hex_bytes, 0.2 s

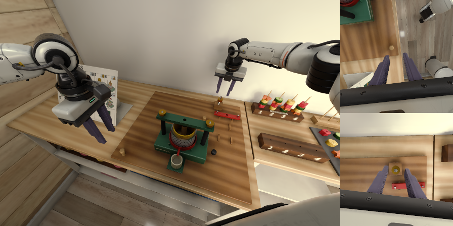R 305 416 589, 12 97 22, 88 0 -47, 46. L -215 346 246, 0 100 -1, -28 0 -96, 39. Base. Head -14 45. Camera 550, 0 71 71, 100 0 0

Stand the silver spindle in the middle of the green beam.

80C80081C8048067EAA38800800800800800800B2A800800800800800
